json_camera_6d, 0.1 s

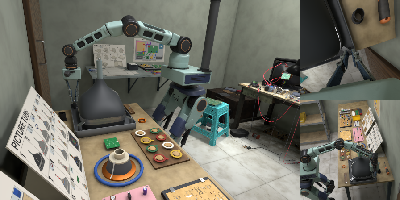R -455 -10 1139, -6 94 34, -94 6 -34, 15. Base. Camera 480, 6 -94 -34
{"arm": {"position": [-0.455, -0.010, 1.139], "rotation": [0.337, 0.342, -0.877, -0.939, 0.060, -0.337], "gripper": 0.015}, "base": [0.000, 0.000, 0.000]}

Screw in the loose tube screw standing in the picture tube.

{"arm": {"position": [-0.455, -0.010, 1.139], "rotation": [0.727, 0.278, -0.628, -0.684, 0.209, -0.699], "gripper": 0.015}, "base": [0.000, 0.000, 0.000]}
